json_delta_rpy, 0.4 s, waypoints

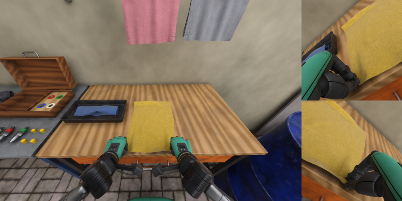R 343 -106 818, 20 -1 -98, 98 0 20, 0, tips 16 44 125, 22 52 126, 8 49 127, -12 47 122, -28 49 109. L 344 122 821, 20 -1 -98, -98 0 -20, 0, tips 13 -45 123, 22 -48 125, 6 -51 128, -13 -47 122, -28 -49 110. Base. Head 0 34. Camera 140 0 1310, 75 0 -66, 0 -100 0

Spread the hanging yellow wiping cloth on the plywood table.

{"right": {"position": {"x": 0.2, "y": 0.0, "z": 0.5}, "thumb": {"thumb_x": 3.2, "thumb_y": 37.7, "thumb_z": -19.2}, "index": {"index_x": -2.7, "index_y": -22.0, "index_z": -9.4}, "middle": {"middle_x": -3.4, "middle_y": -12.6, "middle_z": -7.0}, "ring": {"ring_x": 0.0, "ring_y": -0.1, "ring_z": 0.0}, "little": {"little_x": 0.0, "little_y": 0.5, "little_z": 0.5}}, "left": {"position": {"x": 0.1, "y": 0.1, "z": 0.4}, "thumb": {"thumb_x": 6.2, "thumb_y": -30.8, "thumb_z": -17.0}, "index": {"index_x": -3.0, "index_y": 17.6, "index_z": -8.3}, "middle": {"middle_x": -1.1, "middle_y": 13.2, "middle_z": -7.6}, "ring": {"ring_x": 0.0, "ring_y": -0.4, "ring_z": -0.1}, "little": {"little_x": 0.0, "little_y": -0.5, "little_z": 0.0}}, "base": {"forward": -4.1, "left": 0.0, "turn_left": 0.0}}
